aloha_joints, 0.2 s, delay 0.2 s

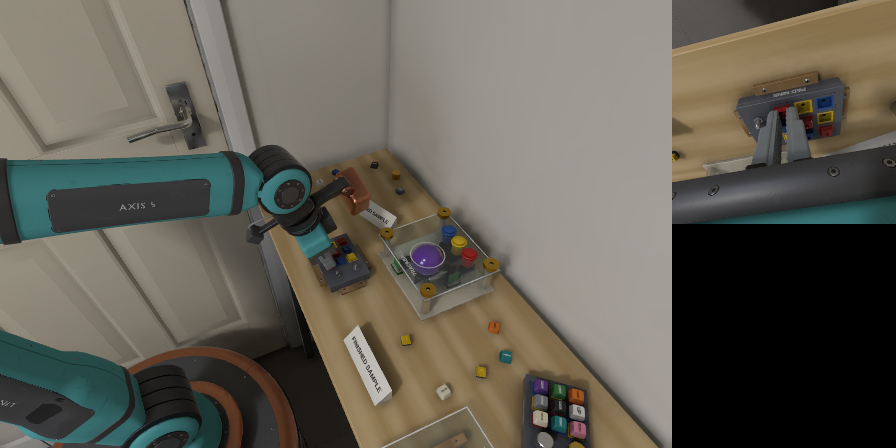R joints 4 -24 134 -3 54 9, 453 -36 38, 27 -6 -96, 21 98 0, 7. Camera 213 -483 632, 36 61 -70, 82 -57 -7
[0.070, -0.415, 2.341, -0.046, 0.938, 0.159, 0.07]

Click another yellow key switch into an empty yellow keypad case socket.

[0.098, -0.422, 2.305, -0.038, 0.983, 0.134, 0.08]
